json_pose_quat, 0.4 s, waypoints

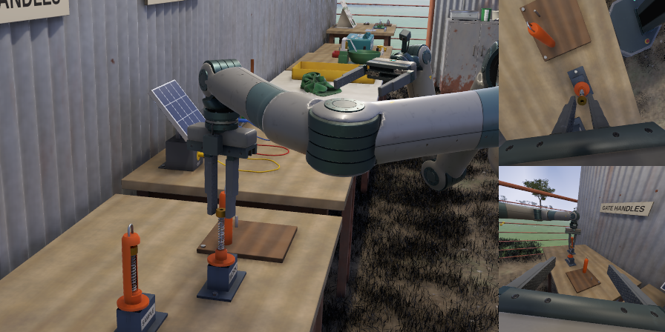R 424 -278 342, 56 80 -21, 82 -58 0, 128. L 671 226 171, 0 0 -100, -96 29 0, 29. Base. Camera 408 1411 627, 17 -94 -29, -98 -18 2
{"right": {"position": [0.424, -0.278, 0.342], "rotation": [0.290, -0.692, -0.357, -0.557], "gripper": 0.128}, "left": {"position": [0.671, 0.226, 0.171], "rotation": [0.001, 0.597, -0.802, -0.002], "gripper": 0.029}, "base": [0.000, 0.000, 0.000]}

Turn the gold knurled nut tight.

{"right": {"rotation": [0.290, -0.691, -0.357, -0.557]}, "left": {"position": [0.671, 0.227, 0.171], "rotation": [-0.002, 0.920, -0.392, -0.002]}}
